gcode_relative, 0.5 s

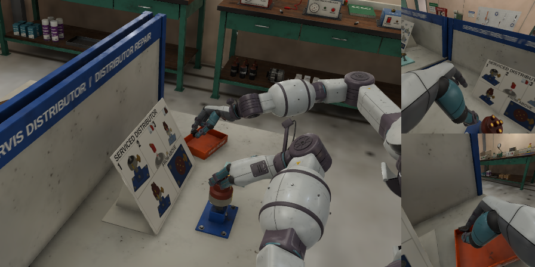R 865 -435 77, 49 46 -74, 69 -73 0, 5, tips 23 41 153, 23 77 155, 9 55 80. L 639 75 273, 46 -48 -74, -71 -70 1, 53, tips 21 -7 153, 22 -108 155, 9 -54 93. Camera 505 1035 1005, 19 -83 -53, -96 -27 8

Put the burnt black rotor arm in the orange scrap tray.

T1 G91 G1 X-3.2 Y2.0 Z-21.0 A0.0 B0.0 C0.0 S0.0
T2 G91 G1 X0.1 Y0.1 Z0.0
